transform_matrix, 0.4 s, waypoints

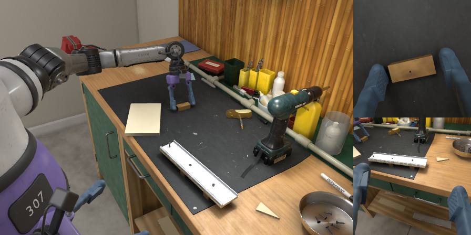R 389 -47 1097, 37 88 -30, 83 -46 -31, 100. L 323 665 883, 23 -25 -94, -75 -67 0, 68. Camera 571 -353 1513, -22 81 -55, 97 26 0
right matrix: 0.411 0.834 0.368 0.389 0.137 -0.455 0.880 -0.047 0.901 -0.311 -0.301 1.097; gripper: 0.100
left matrix: 0.626 -0.746 0.228 0.323 -0.702 -0.666 -0.254 0.665 0.341 -0.001 -0.940 0.883; gripper: 0.068

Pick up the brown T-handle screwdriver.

left matrix: 0.626 -0.746 0.228 0.323 -0.702 -0.666 -0.253 0.665 0.341 -0.002 -0.940 0.883; gripper: 0.028
